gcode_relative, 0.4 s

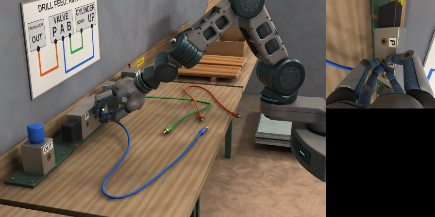R 755 -57 922, 72 -26 -64, 19 -82 54, 30, tips 0 -15 163, 32 0 154, 0 34 154, -10 0 161. Base. Camera 627 1301 1445, -4 -94 -35, -100 4 -1

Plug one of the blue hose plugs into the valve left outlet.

G91 G1 X-4.4 Y1.4 Z-0.8 A0.0 B0.0 C0.0 S14.6
M100 (thumb) 0.0 2.5 -2.1
M100 (index) -3.8 0.0 -1.1
M100 (middle) 0.0 -6.1 -2.0
M100 (ring) 4.3 0.0 -4.0
